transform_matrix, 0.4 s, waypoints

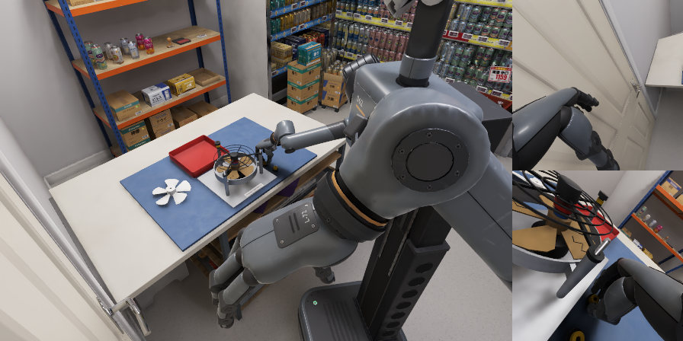R 326 -514 43, 0 2 -100, 73 -69 -1, 16, tips 16 28 124, 25 62 124, 6 61 125, -13 42 59. L 429 416 615, 0 0 -100, -100 0 0, 96, tips 17 13 122, 29 -106 123, 6 -107 125, -18 -107 121. Base. Camera 459 601 946, -6 -76 -65, -99 12 -5
right matrix: 0.689 0.725 0.002 0.326 0.725 -0.689 0.017 -0.514 0.014 -0.010 -1.000 0.043; gripper: 0.016; thumb: 0.016 0.028 0.124; index: 0.025 0.062 0.124; middle: 0.006 0.061 0.125; ring: -0.013 0.042 0.059
left matrix: 0.000 -1.000 0.000 0.429 -1.000 0.000 0.000 0.416 0.000 0.000 -1.000 0.615; gripper: 0.096; thumb: 0.017 0.013 0.122; index: 0.029 -0.106 0.123; middle: 0.006 -0.107 0.125; ring: -0.018 -0.107 0.121
base: 0.000 0.000 0.000

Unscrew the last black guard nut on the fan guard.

right matrix: 0.689 0.725 0.002 0.326 0.725 -0.689 0.017 -0.514 0.013 -0.010 -1.000 0.050; gripper: 0.021; thumb: 0.017 0.028 0.124; index: 0.025 0.065 0.124; middle: 0.006 0.066 0.125; ring: -0.013 0.040 0.064
